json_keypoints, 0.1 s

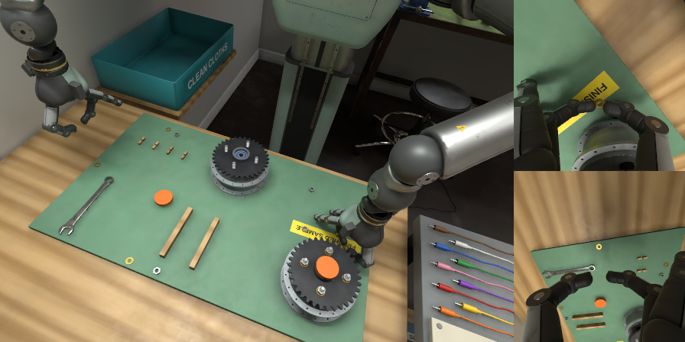R 512 -444 145, 0 0 -100, -100 8 0, 17, tips 0 -18 129, 23 103 129, 0 17 131, -23 103 129. L 496 217 20, -1 0 -100, 73 68 -1, 9, tips 0 14 129, 23 -92 138, 0 -12 131, -23 -94 137. Base. Camera 869 65 626, -64 -15 -76, -34 94 10
{"right": {"points": [512.2, -443.6, 264.7, 530.3, -445.3, 144.6, 493.1, -442.4, 144.8], "thumb": [0.0, -18.3, 128.5], "index": [23.0, 102.9, 128.9], "middle": [0.0, 16.7, 130.6], "ring": [-23.0, 102.6, 128.9]}, "left": {"points": [496.8, 217.2, 139.7, 506.2, 227.0, 19.6, 485.2, 207.3, 19.8], "thumb": [0.0, 14.2, 129.0], "index": [23.0, -92.4, 137.6], "middle": [0.0, -12.2, 130.5], "ring": [-23.0, -93.9, 136.6]}, "base": [0.0, 0.0, 0.000]}

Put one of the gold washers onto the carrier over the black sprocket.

{"right": {"points": [512.0, -443.8, 265.2, 530.5, -445.5, 145.1, 492.6, -442.6, 145.2], "thumb": [0.0, -18.2, 128.8], "index": [23.0, 103.6, 128.3], "middle": [0.0, 17.1, 130.5], "ring": [-23.0, 103.4, 129.2]}, "left": {"points": [496.5, 215.6, 167.1, 503.2, 222.8, 47.1, 488.7, 209.1, 47.2], "thumb": [0.0, 11.1, 127.6], "index": [23.0, -89.6, 139.3], "middle": [0.0, -7.9, 128.0], "ring": [-23.0, -91.4, 138.3]}}
